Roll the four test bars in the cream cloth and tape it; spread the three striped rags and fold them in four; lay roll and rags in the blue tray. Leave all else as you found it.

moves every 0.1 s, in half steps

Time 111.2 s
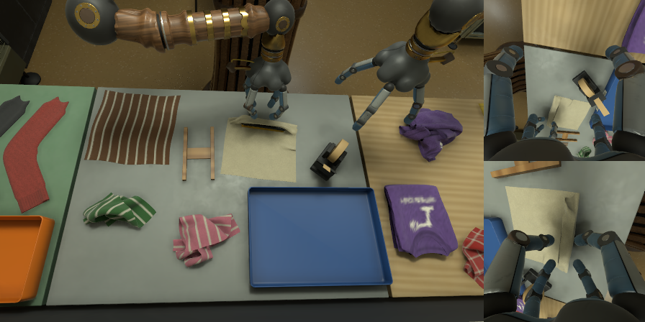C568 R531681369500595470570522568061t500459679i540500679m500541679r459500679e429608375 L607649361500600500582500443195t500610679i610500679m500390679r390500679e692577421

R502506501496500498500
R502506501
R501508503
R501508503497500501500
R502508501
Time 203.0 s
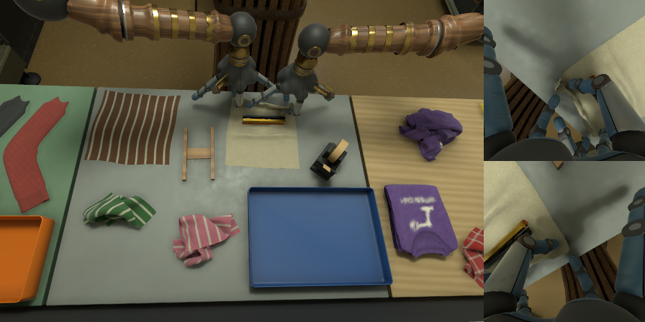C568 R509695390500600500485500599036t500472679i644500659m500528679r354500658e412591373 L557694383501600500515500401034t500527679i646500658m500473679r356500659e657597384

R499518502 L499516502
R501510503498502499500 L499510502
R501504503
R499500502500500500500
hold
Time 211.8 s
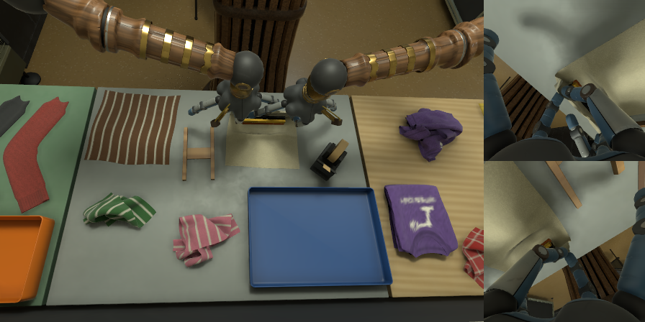C568 R509684369497596527486473595000t500496675i643500659m500515679r357500659e415580364 L558686369497596527514527405000t500505676i639500661m500486679r356500659e656591378

R502506475512500503500 L500506478512500503500
R499512476513500501500 L501510481512500503500
R500516478511500500500 L501512481510500502500
R501516481510500502500 L501514483510500502500
R501516483510500502500 L500514485511498500500
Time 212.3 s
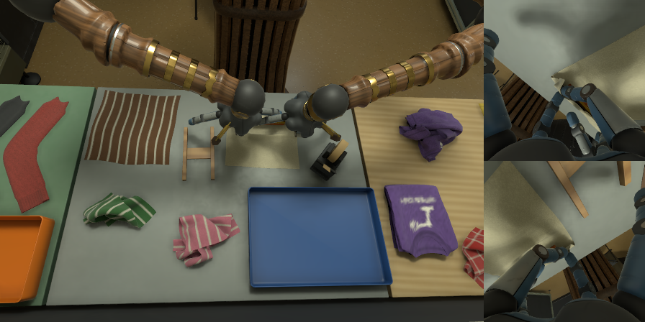C568 R510687362495592539486461591000t500496675i643500659m500515679r357500659e421582362 L558689363495592539513539409000t500505676i639500661m500486679r356500659e652592376

R499516487508500501500 L500514489508498501500
R499514491506500500500 L499512491506500502500
R499514493504500502500 L500510494504500502500
R500512494504500502500 L500510496504500500500
R500510496504502502500 L499508497504500500500
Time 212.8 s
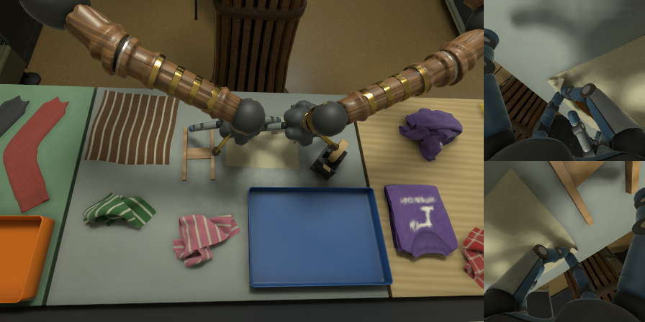C568 R509691359494590544486455588000t500496675i643500659m500515679r357500659e425585361 L558692361494589544513545412000t500505676i639500661m500486679r356500659e649595375

R499508497 L499506497
R500504500502500501500
hold
R499500502
hold
hold
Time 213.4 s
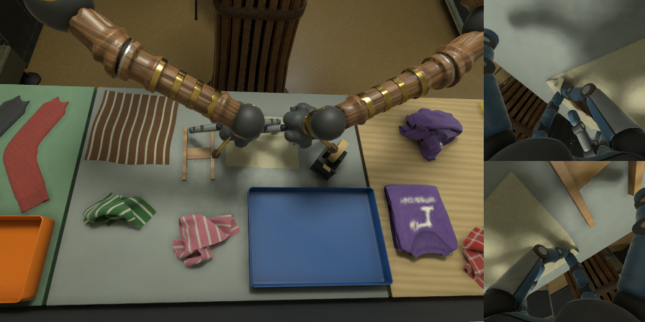C568 R509692358494589546487454588000t500496675i643500659m500515679r357500659e426586361 L558693360494589546514546412000t500505676i639500661m500486679r356500659e648595375

hold
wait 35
R500504500 L501502503
R501508498 L501504503
R500510500 L500506504
R500510500 L498506504
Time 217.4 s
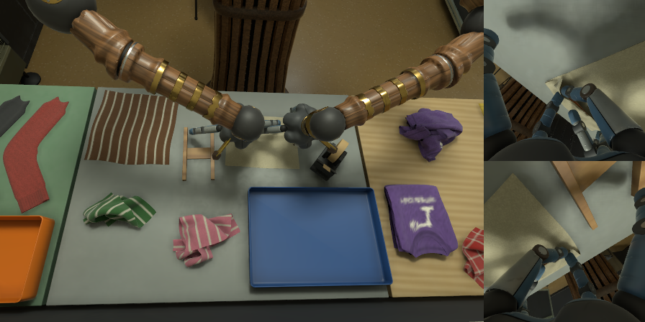C568 R510694358494589546486454588000t500496675i643500659m500515679r357501659e426587362 L558695360494588546514547413000t500505676i639500661m500486679r356501659e648596375

L499502502499502502500
R500502500
hold
hold
Lt500505501
hold
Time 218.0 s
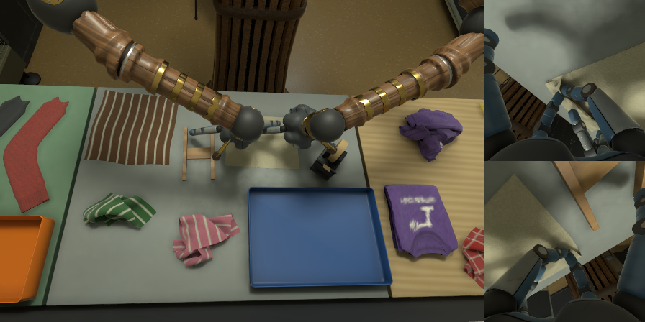C568 R510695358494589546486454588000t500496675i643500659m500515679r357501659e426588362 L558695360494588547514547413000t500508677i639500661m500488678r356501659e647596375

Lt500505501m500506498
Lt500505500m500505498
Lt500505501m500505498
Lt500505500m500506497
Lt500505501
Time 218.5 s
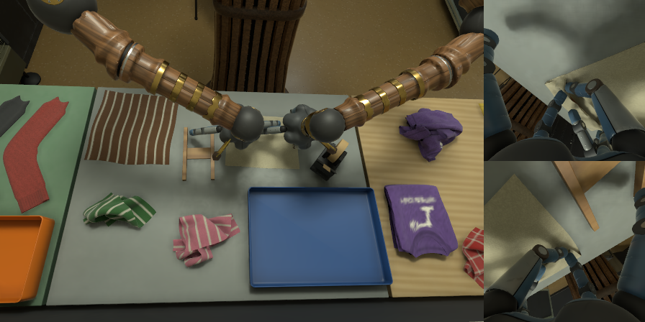C568 R510695358494589546486454588000t500496675i643500659m500515679r357501659e426588362 L558695360494588547514547413002t500516678i639500661m500495675r356501659e647596375

Lt500506501
Lt500505501
hold
hold
Lt500501500
Rt500497500
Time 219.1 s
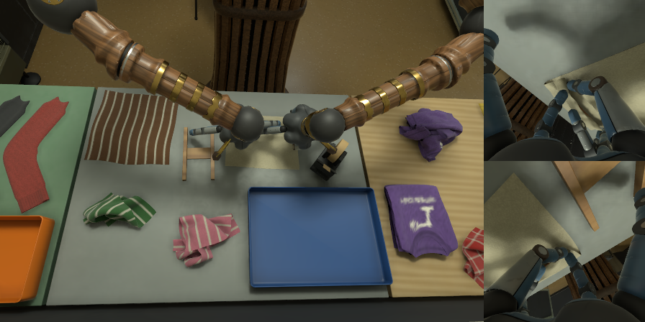C568 R510695358494589546486454588000t500496675i643500659m500515679r357501659e426588362 L558695360494588547514547413006t500522679i639500661m500497674r356501659e647596375

hold
Rm500496498
Rt500497501m500496499
Rt500497501m500497499
Rt500497500m500496498
Rt500497501m500496498
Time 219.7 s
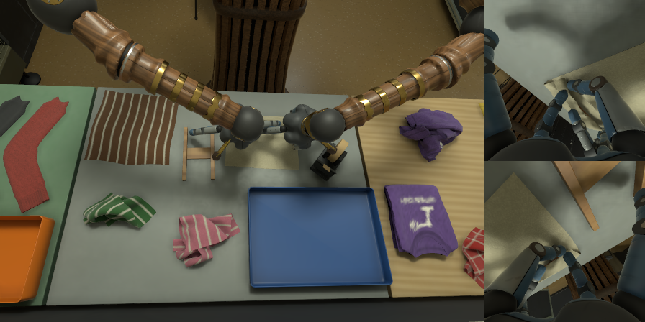C568 R510695358494589546486454588000t500490676i643500659m500509677r357501659e426588362 L558695360494588547514547413006t500522678i639500661m500497674r356501659e647596375

Rt500497501m500496498
Rt500497500m500496498r500499500
Rt500497500m500496498
Rt500497500
Rt500497501r500499500
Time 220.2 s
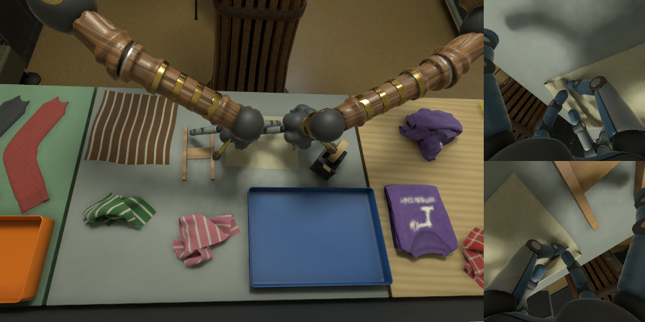C568 R510695358494589546486454588000t500484677i643500659m500504674r357501659e426588362 L558695360494588547514547413006t500522678i639500661m500497674r356501659e647596375

Rt500497500
Rt500497500m500502500
Rt500497500
Rt500496501
Rt500496501m500502500
Rt500495501m500502500
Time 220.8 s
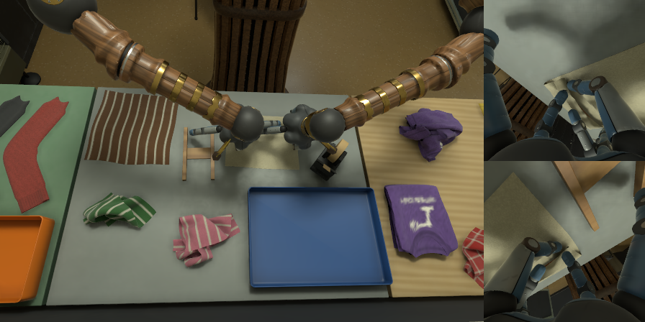C568 R510695358494589546486454588007t500479678i643500659m500506674r356501658e426588362 L558695360494588547514547413006t500522678i639500661m500497674r356501659e647596375

hold
Rm500502501
Rm500503501
hold
Rm500503501
Rm500503501
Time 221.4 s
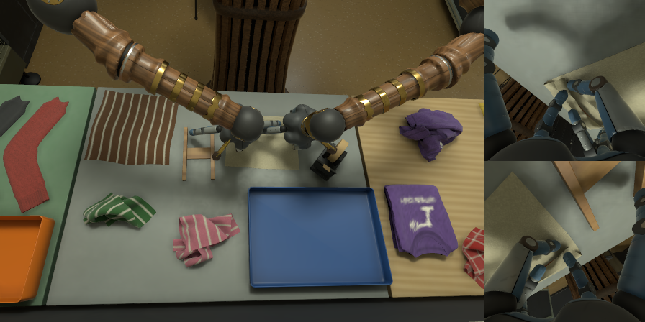C568 R510695358494589546486454588014t500475678i643500659m500509675r356501658e426588362 L558695360494588547514547413006t500522678i639500661m500497674r356501659e647596375

Rm500503501
Rm500503501
Rm500503501 Lm500497501
Rm500503501
Rm500504501
Rm500504502 Lm500497500
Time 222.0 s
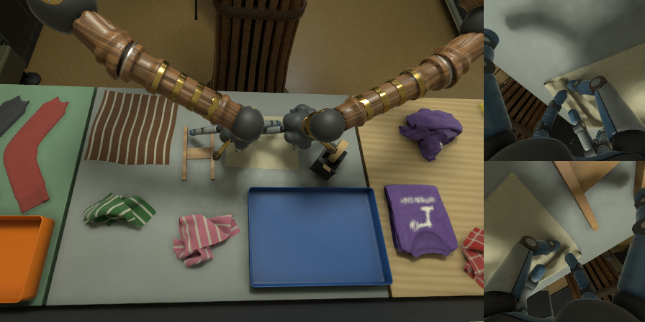C568 R510695358494589546486454588020t500475678i643500659m500515677r356501658e426588362 L558695360494588547514547413008t500522678i639500661m500494675r356501659e647596375

Rm500504502 Lm500497500
Rm500503501 Lm500497500
Lm500496501
Lm500495502
Lm500495502
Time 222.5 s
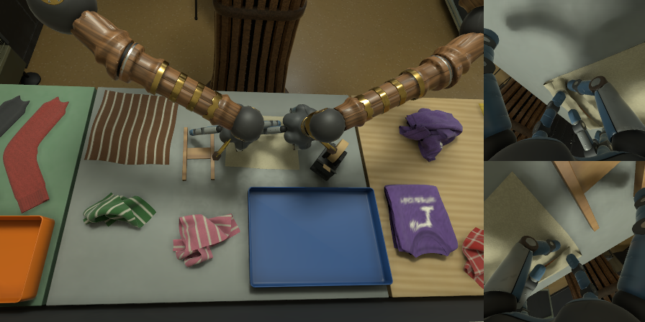C568 R510695358494589546486454588024t500475678i643500659m500519679r356501658e426588362 L558695360494588547514547413013t500522678i639500661m500489676r356501659e647596375

Lm500495502
Lm500495502
Lm500495502
Lm500495501
Lm500497501
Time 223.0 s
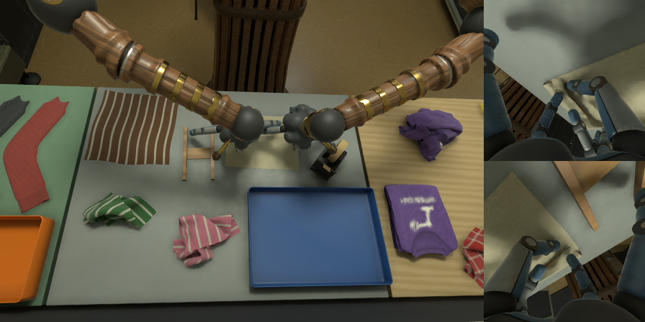C568 R510695358494589546486454588024t500475678i643500659m500519679r356501658e426588362 L558695360494588547514547413020t500522678i639500661m500482678r356501659e647596375

R497492501499500502500 L498492504497500501500
R497484501497500501500 L499484502494500500500
R500478500495500502500e498480490 L500476500491500501500
R501472503493498501500 L499470502491498501500
R500470500493498501500 L499468502491498501500e514480497
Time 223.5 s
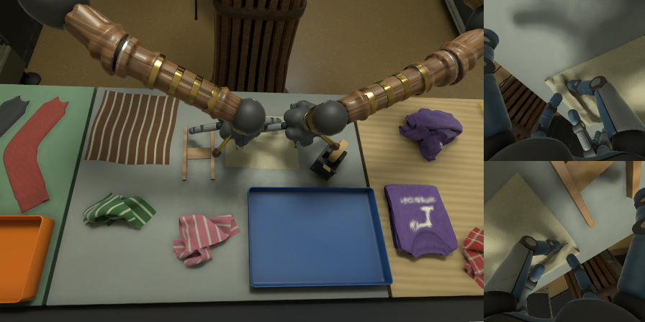C568 R509691357494590542485457589024t500475678i643500659m500519679r356500658e424584361 L558691360494590543515544411022t500522679i639500661m500480679r356501659e650594375

R500470500494498500500 L500470500492498499500
R499474502494498500500 L500476500492498499500
R499482502496500500500 L499480502
R499490502498500499500 L500488500497500501500
hold
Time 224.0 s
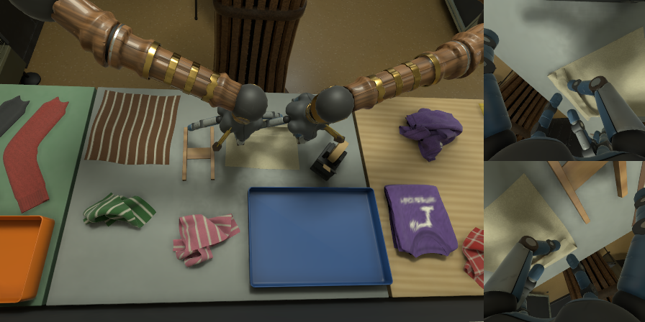C568 R509685357494593537483463591024t500475678i643500659m500519679r356500659e422580360 L558685359494593537517538409022t500522679i639500661m500480679r356500659e653590375

R501498503
R501498503
hold
R498498504498500499500 L501498503499494497500
R498496504 L500496504495488496500
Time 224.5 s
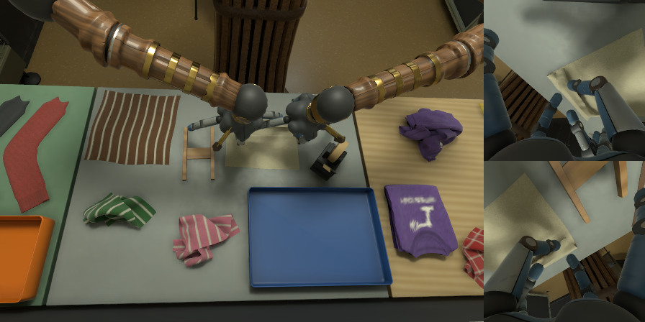C568 R509685357494593536483463591024t500475678i643500659m500519679r356500659e421580361 L558685359493593537519537409022t500522679i639500661m500480679r356500659e653590375

R497494503496500500500 L500492504496486494500
R497494503494502500500 L502492505496482494500
R497494503494502498500 L502492505494478493500
R496492505494500498500 L500492506493474491500
R494492504492500499500 L500490506493472491500
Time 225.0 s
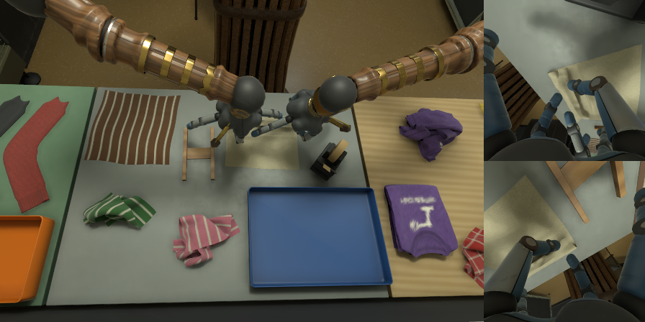C568 R509683357495595532483468593024t500475678i643500659m500519679r356500659e419579362 L558683360493595531538531413022t500522679i639500661m500480679r356500659e656591378

R496492505492502499500 L500490504493472491500
R497490503493502497500 L500488504494470489500
R497490503493502497500 L500488504494468489500e502498501
R495492502493502497500 L502490505492468488500
R496492505493502497500 L502490505492468488500
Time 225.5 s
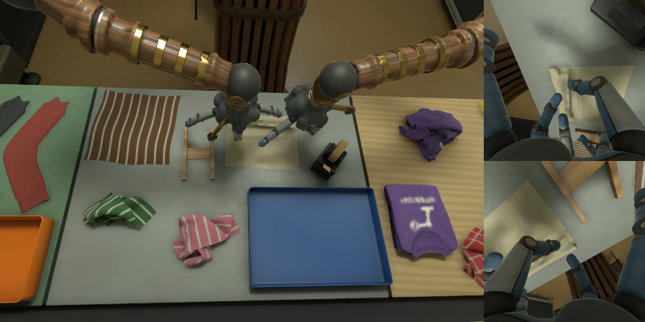C568 R508681357498597525484475596024t500475678i643500659m500519679r356500659e414577364 L559681360495597522565520426022t500522679i639500661m500480679r356500659e658591379

R496492505492502499500 L500490506492468488500
R496492505492502499500 L498492504492468488500
R497494503493500497500 L498492504492468488500
R497492503493502497500 L498492504493468491500
R497492501494508500500 L499494502494470493500
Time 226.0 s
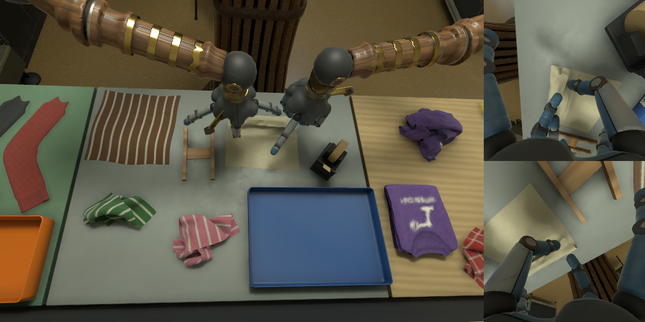C568 R507679358500598518485482597024t500475678i643500659m500519679r356500659e410576366 L559678361500599515586508449022t500522679i639500661m500480679r356500659e657594381

R498494499495514502500 L500494500495472496500
R497494497495518502500 L499492497497472497500
R498494495497518503500e497500501 L499492493497472497500
R499494491497518503500 L499494491497470497500
R498494488495518502500 L499494491497470497500
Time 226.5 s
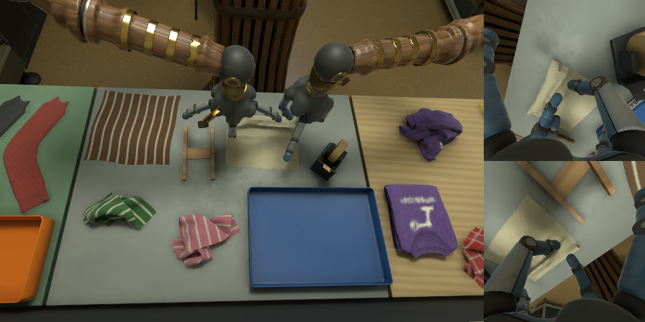C568 R506678356501599514501486599024t500475678i643500659m500519679r356500659e409576367 L558677359500599511597503475022t500522679i639500661m500480679r356500659e657598384

R498492488495520502500 L498494488497470497500
R498492488497520503500 L496494488495470496500
R499494487497518503500 L497494486495470496500
R498496484495518502500 L497494486496470498500
R498496484496518500500 L497496486496472498500
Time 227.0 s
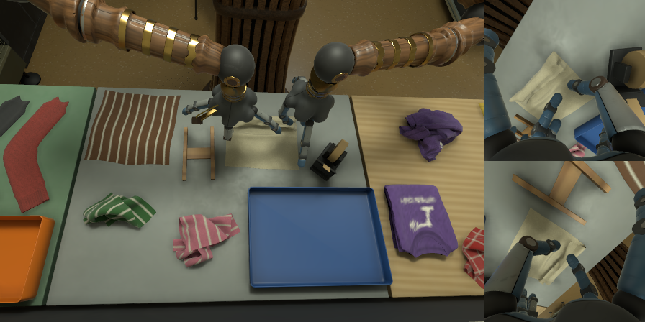C568 R506677351501600510520490598024t500475678i643500659m500519679r356500659e408577368 L558676355500600508600500504022t500522679i639500661m500480679r356500659e655602386

R499496487497518501500 L497496486497472497500
R499496487497516503500 L497498486497474497500
R499498487495516502500 L497498486496476498500
R499498487497522503500 L497498486496484498500
R501498487499530502500 L497500486498492499500
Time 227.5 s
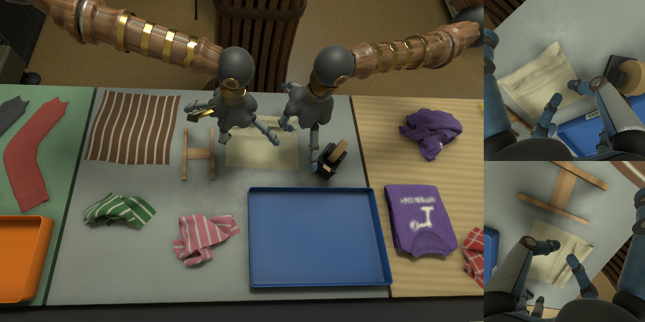C568 R506676347500600507537494593024t500475678i643500659m500519679r356500659e408579369 L557675350500600505596498526022t500522679i639500661m500480679r356500659e653605387

R504500486499534502500 L495500485500496500500
R502502486499534502500e508512501 L496502483
R502502486499534502500 L497502481500498500500
R502500484499534502500 L497502481500496500500
R504502484501534503500 L497504481
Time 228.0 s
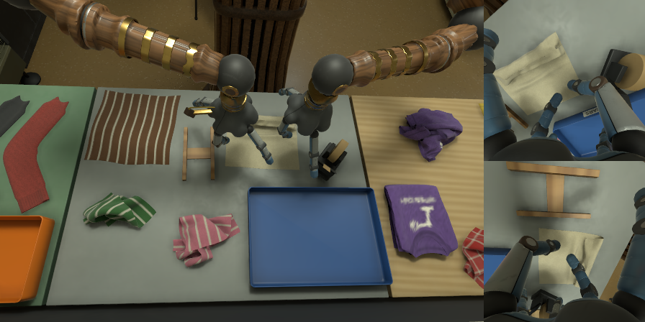C568 R506677342501600507565495576024t500475678i643500659m500519679r356500659e409583370 L556676345500600506596498530022t500522679i639500661m500480679r356500659e650605385

R504504484501534503500 L497504481500498500500
R504502484499534502500 L495504481500498500500e488494482
R502502484498532504500 L494504482500498500500
R502504484498532504500 L495504481500496500500
R504502484499530502500 L497504481
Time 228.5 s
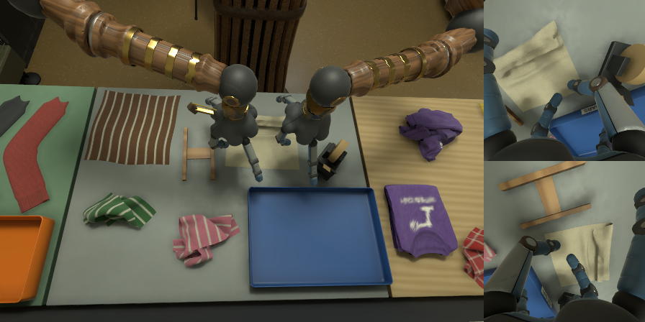C568 R507678338500600507584496554024t500475678i643500659m500519679r356500659e412588371 L555677340500600507595497531022t500522679i639500661m500480679r356500659e647605382

R505504487499528502500 L496504483498498499500
R505504489499526502500 L495506485498498499500
R503502488499524502500 L495506485500498500500
R503502488499522502500e510504496 L497504486
R504504491500518500500 L498502488500498500500
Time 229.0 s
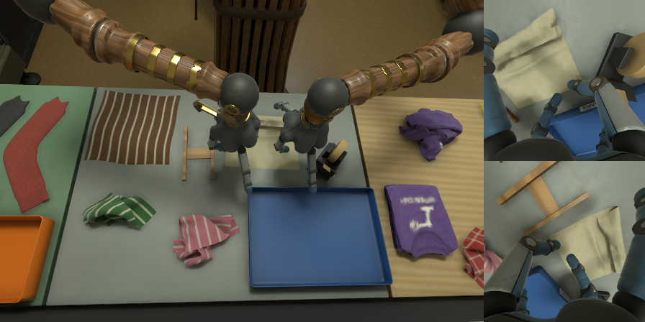C568 R508679333500600507596498529024t500475678i643500659m500519679r356500659e414591371 L554679334500600507594497533022t500522679i639500661m500480679r356500659e645604380

R506502492500516500500 L498504488
R503502493499514502500 L498504490
R502500494499510502500 L498502495
L501500498
hold
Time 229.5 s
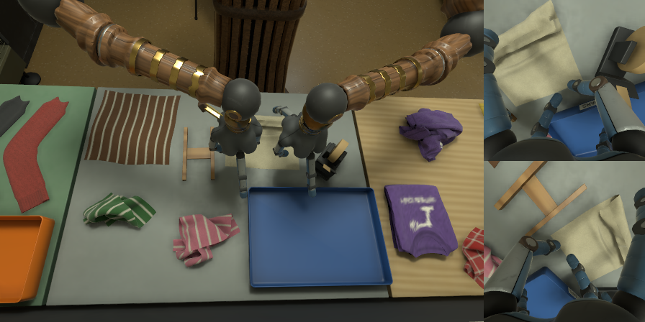C568 R509680331500600507598499518024t500475678i643500659m500519679r356500659e416593371 L553680332501600507594497534022t500522679i639500661m500480679r356500659e643604379

hold
hold
Lt500505500m500497500
hold
Lm500497500
Lm500497500
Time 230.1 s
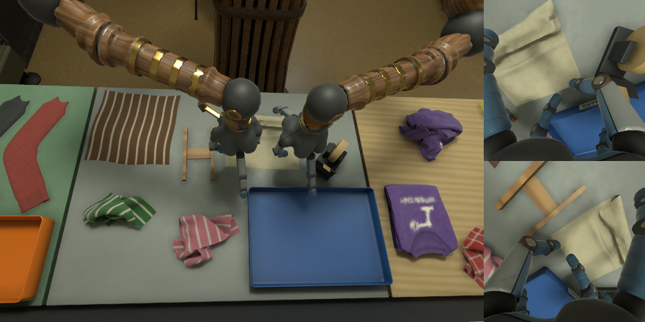C568 R509680331500600507598499518024t500475678i643500659m500519679r356500659e416593371 L553680332501600507594497534030t500527679i639500661m500477679r356500659e643604379

Lm500497500
Lm500497500
Lm500497500
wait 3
Rt500497501m500502500
hold
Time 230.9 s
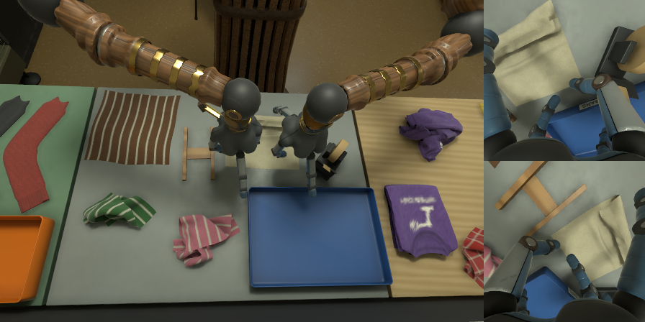C568 R509680331500600507598499518025t500475679i643500659m500520679r356500659e416593371 L553680332501600507594497534034t500527679i639500661m500473679r356500659e643604379

Rt500498500m500502500
Rm500502500
Rm500502500
Rm500502500
Rm500502500
Rm500502500
Rm500502500
Rm500502500
Rm500503500
hold
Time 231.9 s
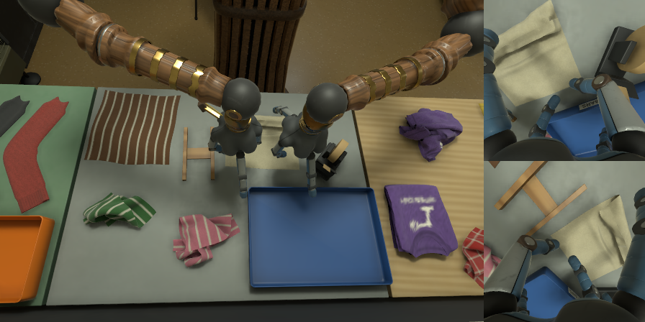C568 R509680331500600507598499518032t500473679i643500659m500525678r356500659e416593371 L553680332501600507594497534034t500527679i639500661m500473679r356500659e643604379

R499500502 L499500502
R500508500500502500500 L501510498
R500518496 L502522494
R500526494500502500500 L502532490
R500528494500504500500 L502536490502500501500
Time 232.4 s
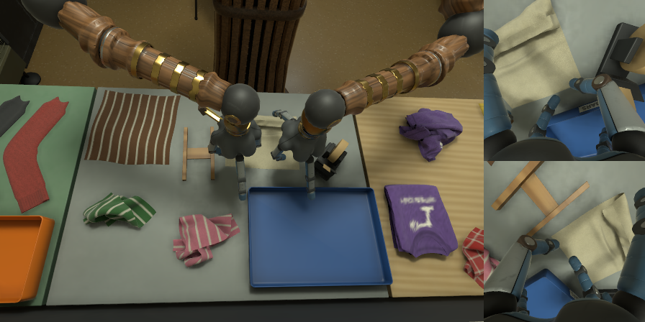C568 R509683330500600507599499517034t500473679i643500659m500527678r356500659e417594371 L554685330501600507594497534034t500527679i639500661m500473679r356500659e642606379

R502528494502504501500 L503536493
R500524496502504501500 L502532494
R501520498 L502528496500498500500
R500516500 L500522500
R501514503 L500520500e493500497
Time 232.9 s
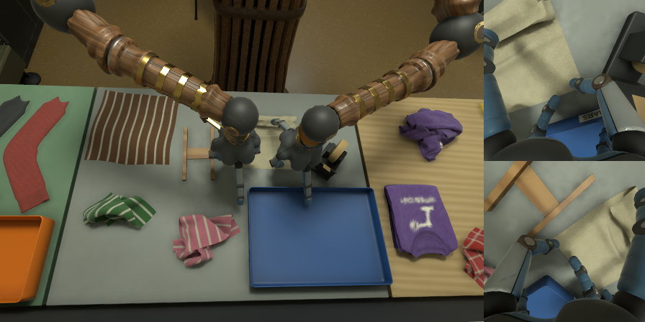C568 R509690329500600509599499514034t500473679i643500659m500527678r356500659e419597372 L554694328500600509594496535034t500527679i639500661m500473679r356500659e639608380

R499514502 L502518501
R499510502 L502514501
R499506502 L499510502
L499504502
Lm500498501
